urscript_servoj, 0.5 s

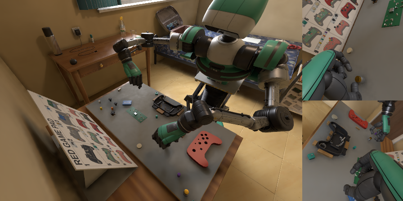R joints 95 74 -68 98 119 -80 -55, 508 -283 116, 0 0 -100, 18 98 0, 16, tips 15 25 125, 15 68 125, 6 44 75, -9 40 66, -22 39 59. L joints 79 25 -51 82 61 -73 -2, 651 42 50, 1 0 -100, -70 71 0, 15, tips 17 -25 107, 17 -68 107, 6 -44 74, -10 -40 66, -21 -39 60. Torso joints 133. Base. Camera 913 213 564, -54 -52 -67, -68 73 -2
servoj([1.6535, 1.2835, -1.1805, 1.7187, 2.0736, -1.3973, -0.9644]) # right
rq_move(213) # right
set_thumb([0.015, 0.025, 0.125]) # right
set_index([0.015, 0.068, 0.125]) # right
set_middle([0.006, 0.044, 0.075]) # right
set_ring([-0.009, 0.040, 0.066]) # right
set_little([-0.022, 0.039, 0.059]) # right
servoj([1.3726, 0.4314, -0.8914, 1.4306, 1.0678, -1.2724, -0.0435]) # left
rq_move(214) # left
set_thumb([0.017, -0.025, 0.107]) # left
set_index([0.017, -0.068, 0.107]) # left
set_middle([0.006, -0.044, 0.074]) # left
set_ring([-0.010, -0.040, 0.066]) # left
set_little([-0.021, -0.039, 0.060]) # left
set_torso([0.133])
set_base([0.000, 0.000, 0.0000])

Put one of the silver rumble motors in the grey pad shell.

set_index([0.015, 0.069, 0.125]) # right
set_middle([0.007, 0.044, 0.074]) # right
set_ring([-0.010, 0.040, 0.066]) # right
set_little([-0.021, 0.039, 0.059]) # right
servoj([1.3448, 0.4373, -0.8977, 1.4364, 1.0506, -1.2487, -0.0377]) # left
rq_move(213) # left
set_middle([0.006, -0.044, 0.075]) # left
set_ring([-0.010, -0.041, 0.066]) # left
set_base([0.000, 0.000, -0.0001])
